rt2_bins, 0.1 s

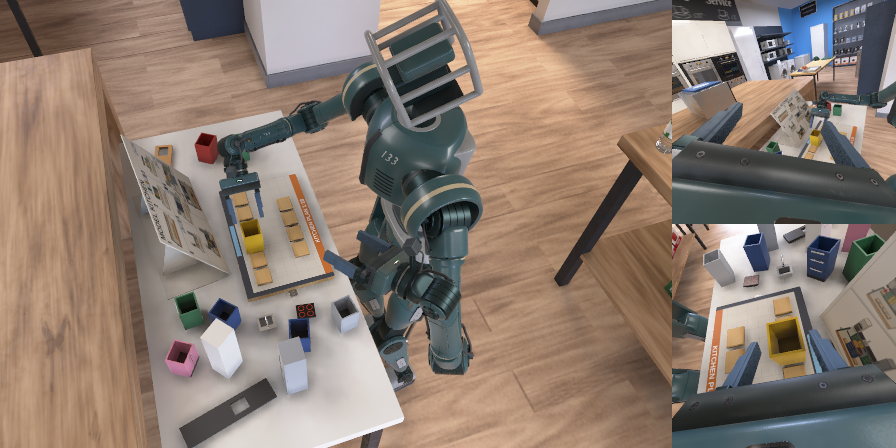R 448 -144 124, 0 77 -64, 100 0 0, 68. L 305 288 507, 57 -82 -7, -76 -50 -43, 110. Base. Camera 538 868 1411, -20 -57 -80, -95 31 2

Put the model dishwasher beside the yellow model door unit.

0 128 128 128 128 128 128 97 128 128 128 128 128 128 0 128 128 128
